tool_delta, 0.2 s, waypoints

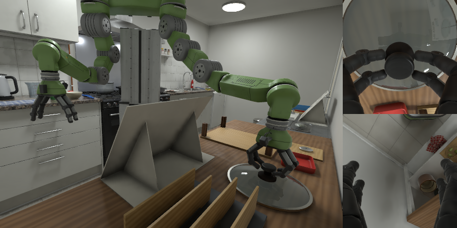R -461 190 675, 0 100 0, 100 0 -2, 126, tips 18 -74 147, 18 74 147, -18 74 147, -18 -74 147. L 329 294 508, 0 100 0, -62 0 78, 39, tips 18 27 130, 18 -28 130, -18 -28 130, -18 28 130. Base. Camera 1192, 1 22 97, 100 -4 0

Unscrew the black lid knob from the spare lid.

R500500500500500500500 L500500499500500561499t500500500i500500500m500501500r500500500 B500500500
